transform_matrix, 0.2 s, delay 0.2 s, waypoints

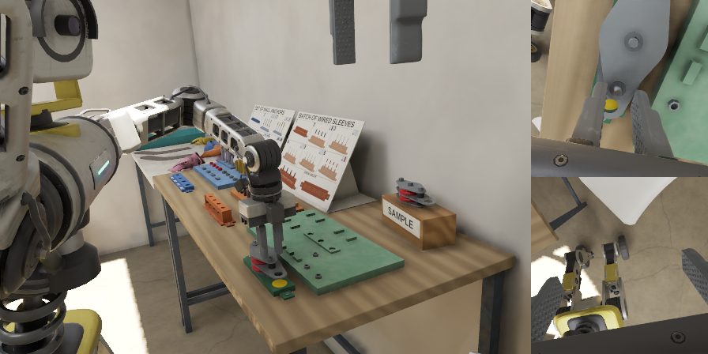R 398 -243 1310, 0 0 -100, 0 -100 0, 110. L 370 215 916, 0 1 -100, 96 29 0, 24. Base. Camera 246 -583 1308, 15 95 -27, 98 -18 -9
right matrix: 1.000 -0.002 0.001 0.398 -0.002 -1.000 0.000 -0.243 0.001 0.000 -1.000 1.310; gripper: 0.110
left matrix: -0.294 0.956 0.001 0.370 0.956 0.294 0.005 0.215 0.005 0.002 -1.000 0.916; gripper: 0.024
base: 0.000 0.000 0.000

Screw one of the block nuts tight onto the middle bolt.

right matrix: 1.000 -0.002 0.001 0.398 -0.002 -1.000 0.000 -0.244 0.001 0.000 -1.000 1.310
left matrix: -0.848 0.530 -0.004 0.411 0.530 0.848 0.005 0.217 0.006 0.002 -1.000 0.916
